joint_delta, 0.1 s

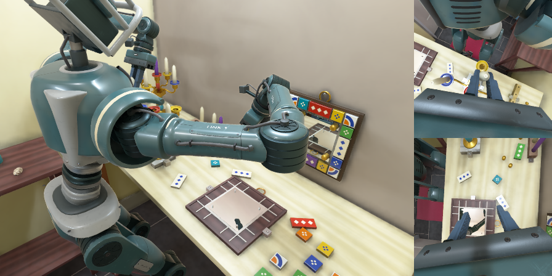R joints 103 63 -101 106 -61 78 -66, 417 -224 242, -12 41 -90, 96 26 0, 61. L joints 134 49 -111 125 149 -89 81, 235 148 352, -47 -13 -87, -23 97 -2, 16. Torso joints 406. Base. Camera -180 -712 707, 57 63 -53, 75 -66 1

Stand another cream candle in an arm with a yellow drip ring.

R501499500499500501500500 L519519489576511551547496
